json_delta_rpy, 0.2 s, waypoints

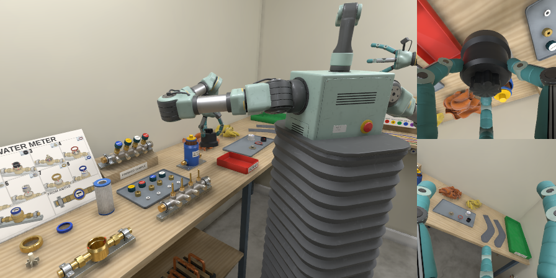R 304 -420 543, 76 65 -7, 65 -76 -1, 142, tips 0 -82 147, 71 41 147, -71 41 147. L 405 353 215, 11 4 -99, -62 78 -4, 59, tips 0 39 146, 35 -23 146, -27 -16 144. Base. Camera -705 642 575, 92 -24 -33, -25 -97 0

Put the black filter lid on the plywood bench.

{"right": {"position": {"x": -0.1, "y": 0.2, "z": 0.1}}, "left": {"position": {"x": 55.8, "y": 32.5, "z": 3.9}, "rotation": {"roll": -1.3, "pitch": 0.5, "yaw": 11.0}, "grip": 0.31, "thumb": {"thumb_x": 0.0, "thumb_y": -28.4, "thumb_z": -10.9}, "index": {"index_x": -34.1, "index_y": 26.9, "index_z": -18.0}, "middle": {"middle_x": 26.4, "middle_y": 15.2, "middle_z": -12.6}}}
